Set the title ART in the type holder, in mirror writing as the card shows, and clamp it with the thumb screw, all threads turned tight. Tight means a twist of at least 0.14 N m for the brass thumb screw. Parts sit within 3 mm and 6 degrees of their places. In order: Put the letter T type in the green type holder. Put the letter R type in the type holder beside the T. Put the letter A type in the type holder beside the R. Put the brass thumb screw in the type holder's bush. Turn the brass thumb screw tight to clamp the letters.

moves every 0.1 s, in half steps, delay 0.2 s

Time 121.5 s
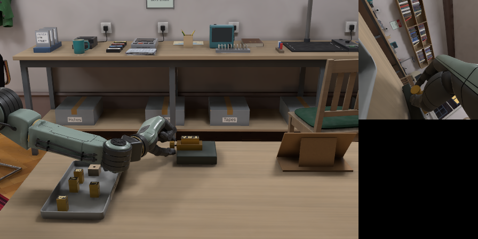C520 R494628548562559551502434575011t519535649i521576650m508554575r486551568e382589513

R500498506463500502500t500499500
R500498506461500501500t500499500i500500499
R502500507461500501500t500497500i500503500
R502498505462500499500t500495500i499506500m500498503r500499503
R500498506462500499500t500496500i499505500m500498508r500499506
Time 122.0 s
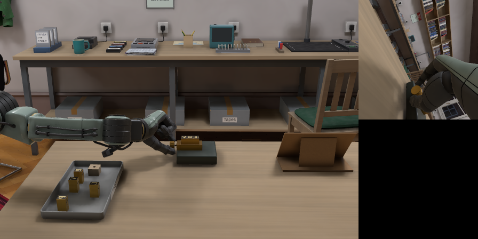C520 R494628549562572531502459591015t519533649i521578650m508554575r487550568e378592517

R500500506463500502500t501499500i500502500m500498509r500498509
R500502506463500502500m500500507r500499507
R502502507461500501500i500499500m500501506r500500505
R500502506461500501500m500500503
R499500508463500502500m500500503r500500502
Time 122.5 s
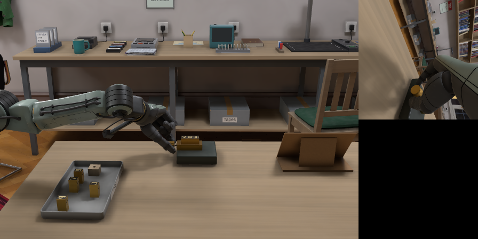C520 R494627549562579503502494600020t520529649i520584650m508552585r487548577e377593523

R499502508463500502500
R502504507461500501500
R500504506461500501500
R500502506463500502500
R500504506463500502500
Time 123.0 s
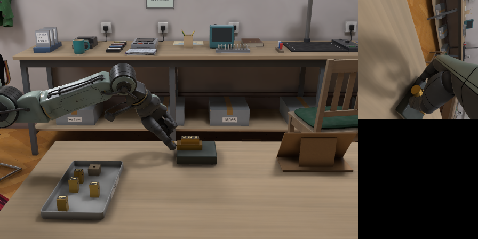C520 R494628550561575475502530595019t520529649i520583650m508552589r487548580e379592530

R502506507461500501500
R500506506461500501500
R500506506463500502500
R500506506464500500500
R500506506464500500500
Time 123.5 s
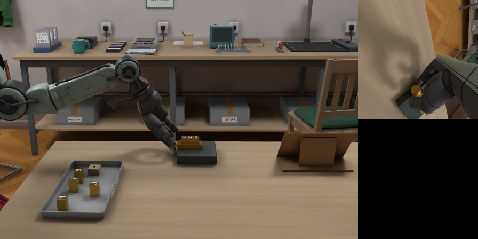C520 R494628550560562450501562578019t520529649i520583650m508552589r487548580e381590539

R499504504478500501500
R499502502494500500500
hold
hold
Rt500504500i500496500
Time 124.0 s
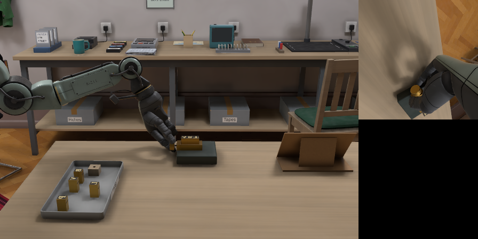C520 R494628551560550438501577564019t520529649i520583650m508552589r487548580e382589545

Rt500505500i501495500
R500504500502500501500t500505500i501495500
Rt500505500i501495500
R501502498504500499500t500499500i500495500
R501502498508500501500t500503499i500497499
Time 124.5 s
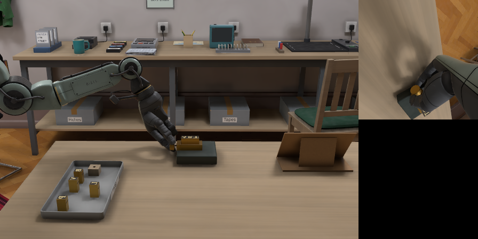C520 R494628551560551439501576565013t520533649i521578650m508552589r487548580e382589545

R501500498513500500500t501510497i501491497m500500498r500500497
R501498496520500499500t502518495i502485495m500500496r500500496
R499498496529500498500t502518495i503483495
R499498496536500500500m500500496r500500497
R500498494539500499500m500500496r500500497
